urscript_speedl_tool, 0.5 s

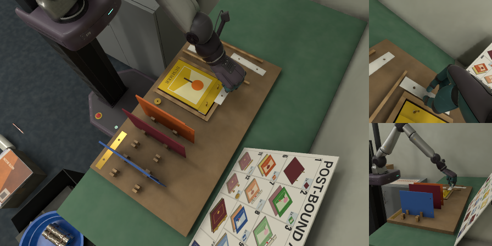R 128 613 359, 3 100 5, 85 0 -53, 2, tips 15 34 124, 16 58 125, 7 45 64, -10 42 57, -22 41 52. Base. Camera 702, -4 94 34, 100 4 0

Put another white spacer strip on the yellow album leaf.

speedl(in_tool([-0.046, -0.042, 0.006, 0.01, 0.02, 0.01]), a=5)
rq_move(255)
set_thumb([0.000, 0.000, 0.000])
set_index([0.000, 0.000, 0.000])
set_middle([0.000, 0.000, 0.000])
set_ring([0.000, 0.000, 0.000])
set_little([0.000, 0.000, 0.000])
set_base([0.000, 0.000, 0.000])
